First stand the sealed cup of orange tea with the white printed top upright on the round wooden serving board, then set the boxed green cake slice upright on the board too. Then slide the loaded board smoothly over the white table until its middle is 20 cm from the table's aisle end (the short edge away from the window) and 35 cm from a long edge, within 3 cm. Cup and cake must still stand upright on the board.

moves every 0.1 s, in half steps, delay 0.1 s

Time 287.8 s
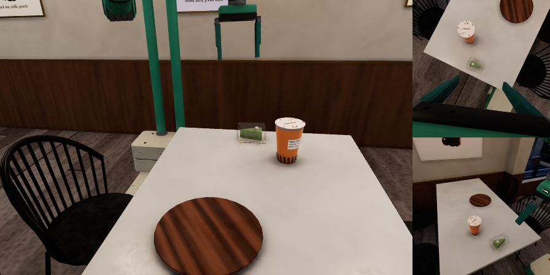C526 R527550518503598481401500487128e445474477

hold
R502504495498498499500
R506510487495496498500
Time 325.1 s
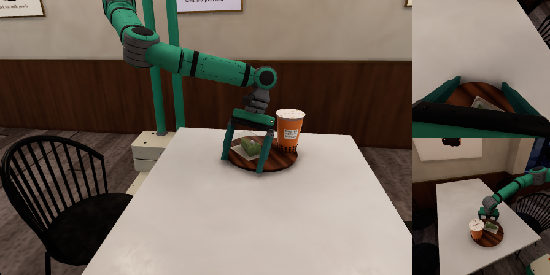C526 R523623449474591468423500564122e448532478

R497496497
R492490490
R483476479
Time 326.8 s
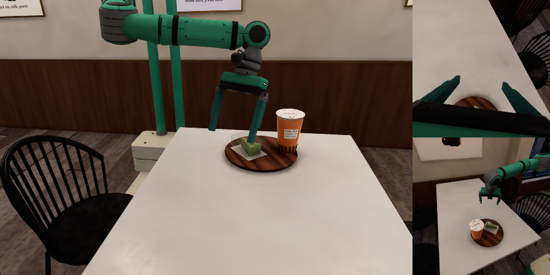C526 R513590437474591468422500563125e436514470

hold
hold
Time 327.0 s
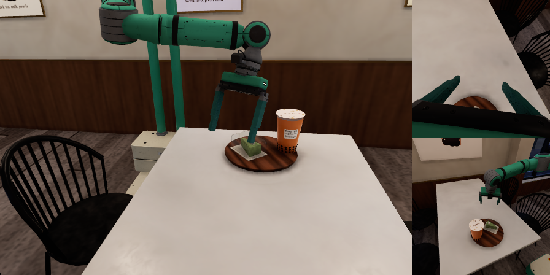C526 R513590437474591468422500563125e436514470

hold
hold
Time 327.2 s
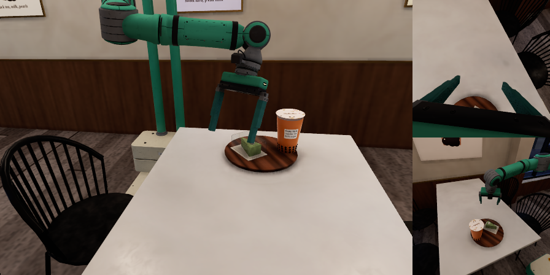C526 R513590437474591468422500563125e436514470

hold
hold
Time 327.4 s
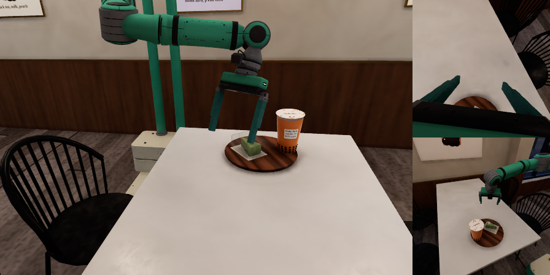C526 R513590437474591468422500563125e436514470

done
